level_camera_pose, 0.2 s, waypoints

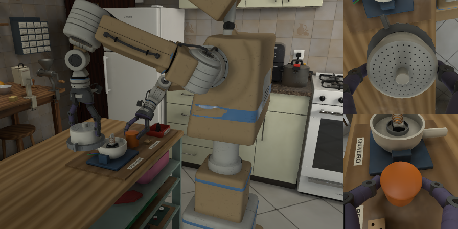R -175 496 1186, -44 62 -66, -83 0 55, 53, tips 0 -35 146, 0 35 147. L -293 356 899, 0 100 0, 87 0 -49, 94, tips 0 58 146, 0 -53 147. Base. Camera 562, 0 32 95, 100 0 0
R456624546456562434417500555053t500500500i500500500 L427589475500600500587500451094t500500500i500500500 B500500500

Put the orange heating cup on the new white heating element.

R456603545457562434416500555037t500515497i500479495 L427589475500600500586500450079t500485500i500523499
